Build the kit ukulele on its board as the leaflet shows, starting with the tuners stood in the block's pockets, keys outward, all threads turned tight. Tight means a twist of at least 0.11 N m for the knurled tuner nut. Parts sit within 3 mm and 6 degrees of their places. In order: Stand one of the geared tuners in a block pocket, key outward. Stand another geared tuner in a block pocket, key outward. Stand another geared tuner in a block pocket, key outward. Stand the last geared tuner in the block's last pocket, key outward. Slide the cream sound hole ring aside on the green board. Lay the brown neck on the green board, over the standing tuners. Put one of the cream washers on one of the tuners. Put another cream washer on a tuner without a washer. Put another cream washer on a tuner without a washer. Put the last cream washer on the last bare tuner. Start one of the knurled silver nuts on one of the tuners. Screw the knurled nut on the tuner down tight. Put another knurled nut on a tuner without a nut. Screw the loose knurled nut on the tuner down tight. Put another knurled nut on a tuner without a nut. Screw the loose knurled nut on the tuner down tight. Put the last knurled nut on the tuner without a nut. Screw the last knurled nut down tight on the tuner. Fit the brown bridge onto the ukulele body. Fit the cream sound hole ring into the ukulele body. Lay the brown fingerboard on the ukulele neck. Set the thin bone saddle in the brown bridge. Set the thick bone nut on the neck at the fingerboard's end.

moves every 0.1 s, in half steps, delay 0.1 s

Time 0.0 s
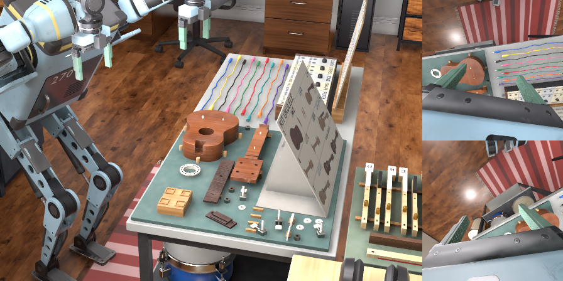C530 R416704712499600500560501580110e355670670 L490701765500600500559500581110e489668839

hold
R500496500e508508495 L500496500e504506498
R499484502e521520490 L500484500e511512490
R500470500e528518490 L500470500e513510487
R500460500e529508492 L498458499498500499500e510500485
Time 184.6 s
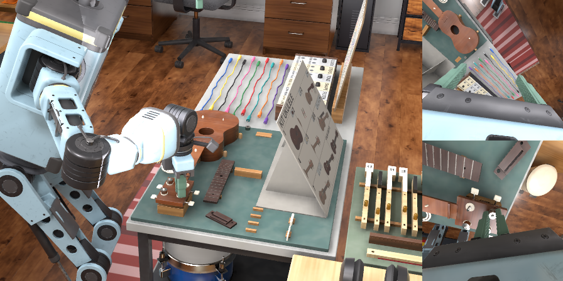C530 R481750621500600500516500401015e434688561 L488668768500600500461500592110e452644828

R498506499500610500500
R500506500499594502500
R499506502501564503500e502500501
R499506502502536501500
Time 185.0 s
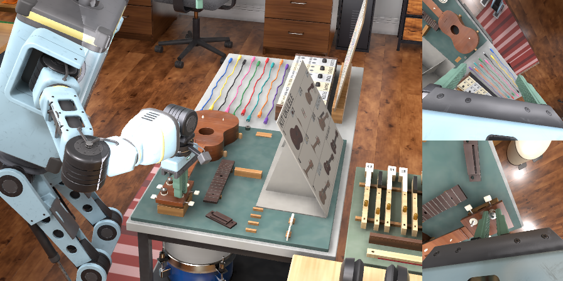C530 R481750621499600499448499414015e434690561 L488668768500600500461500592110e452644828

R499506502500522500500
R500506500500514500500
hold
hold
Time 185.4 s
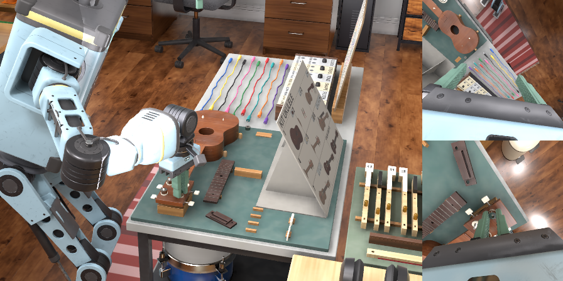C530 R481750621499600499437499422016e434689561 L488668768500600500461500592110e452643828

R499504502500502500510
hold
R500504500
hold
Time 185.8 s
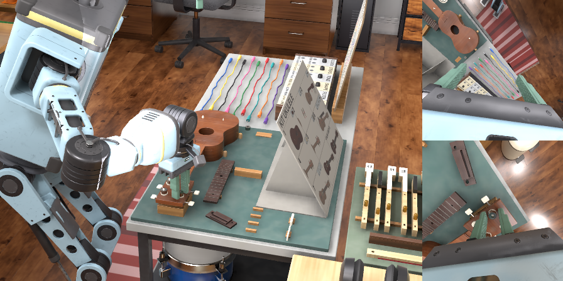C530 R481751621499600499437499423026e434689561 L488668768500600500461500592110e452643828

hold
hold
R502466504501494498500
R507434514504486498500
R522440550505474496500
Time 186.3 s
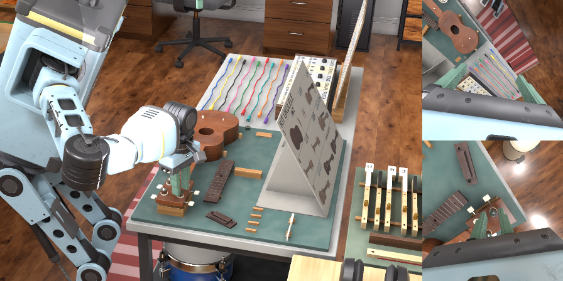C530 R481748621500600500438500422026e434688561 L488668768500600500461500592110e452643828

R539464587505464496500
R550484606506460494500e597518556
R553494613507458493500e596516565
R553500613505458492500e592518571
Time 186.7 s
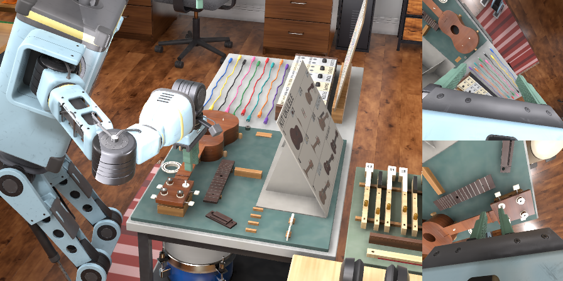C530 R490739640503600505462506408026e448690569 L488668768500600500461500592110e452643828

R550500611505460492500e583518578
R551500612507460490500e575512579
R552500610505460489500
R550500611505460489500
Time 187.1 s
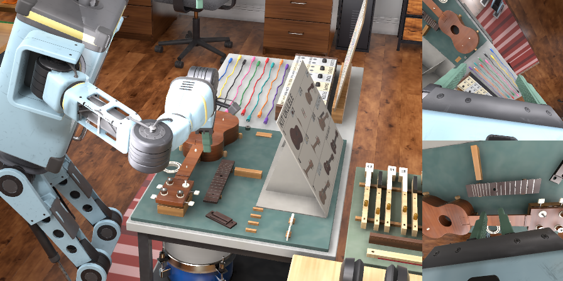C530 R501739665507599511493511401026e466693586 L488668768500600500461500592110e452644828

R552498610506460487500
R551500609504460486500
R551500612504460486500
R553500613503460485500
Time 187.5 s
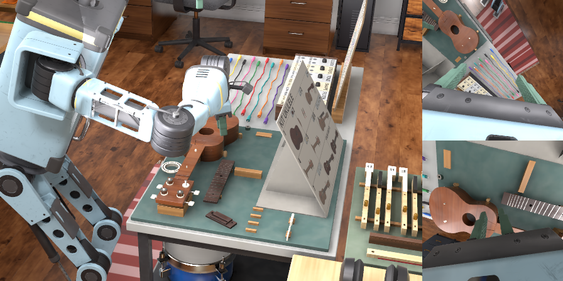C530 R512739689511598517524514404026e478694605 L488668768500600500461500592110e452644828

R552498610503462485500
R552498610503460485500
R554504609503460485500
R551518605501462484500
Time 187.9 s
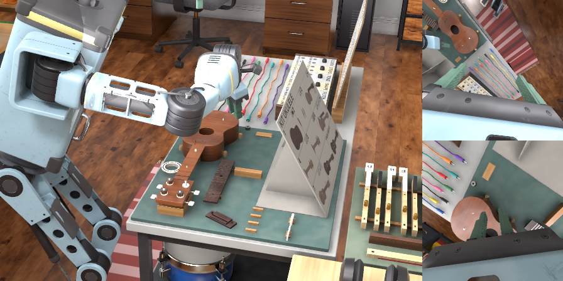C530 R522739714515596522553511416026e485693628 L488668768500600500461500592110e452644828

R549534601502462482500
R540560581502462482500
R530580557501466484500
R519572534501476487500
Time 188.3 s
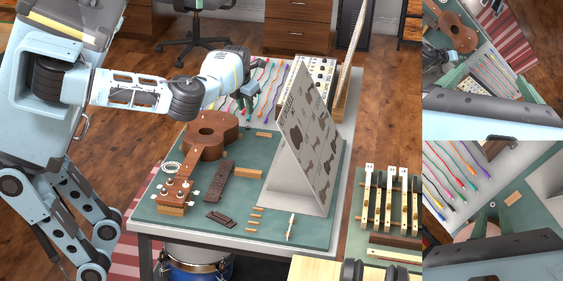C530 R531748734518594528576505435026e484694649 L488668768500600500461500592110e452644828

R512548515501486491500
R505526503500492496500
hold
hold
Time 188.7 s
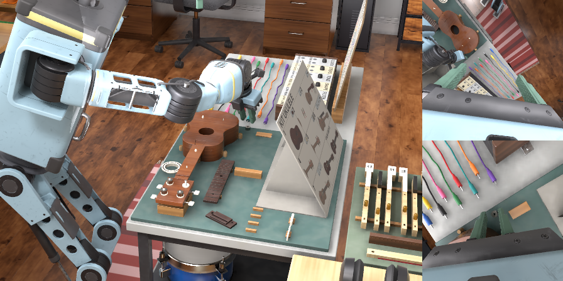C530 R533757737520593530582501443026e482699656 L488668768500600500461500592110e452644828

hold
hold
R501518498
R501534498
R500532500
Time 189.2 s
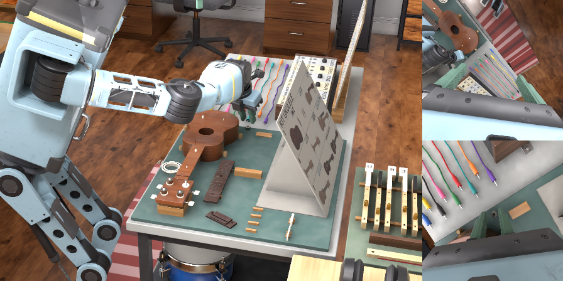C530 R533758737520593530582501443026e481699656 L488668768500600500461500592110e452644828

R500518500
R500510500
hold
hold
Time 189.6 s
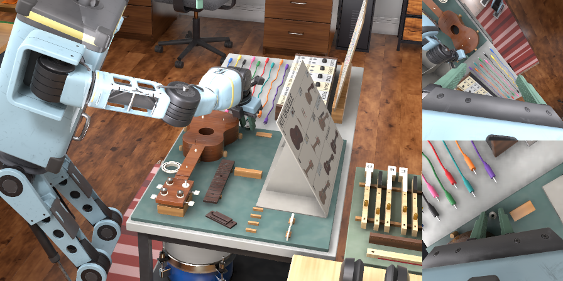C530 R533763737520593530582501443026e480702656 L488668768500600500461500592110e452644828

hold
R500498500500500500474
hold
hold
hold
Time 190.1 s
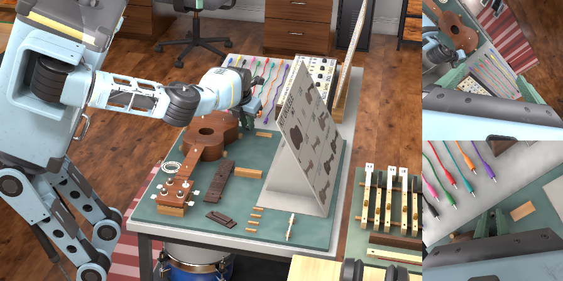C530 R533763737520593530582501443015e480702657 L488668768500600500461500592110e452644828

hold
hold
R498462496
R494424487
R482414462
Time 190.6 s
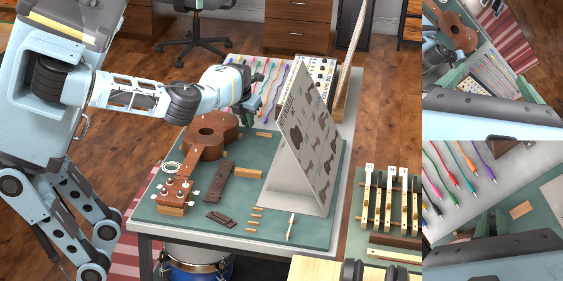C530 R533758737521593530582500443015e481700655 L488668768500600500461500592110e452644828

R468430436500500500500
R458458413
R453482400
R449496395
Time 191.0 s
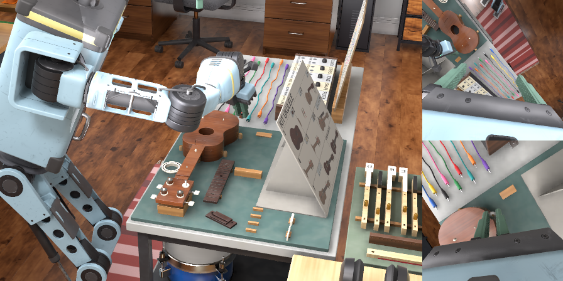C530 R526745721521593530582500443015e485695637 L488668768500600500461500592110e452644828

R449498395
R449500395
R449500395e461496391
R447502394e453492393
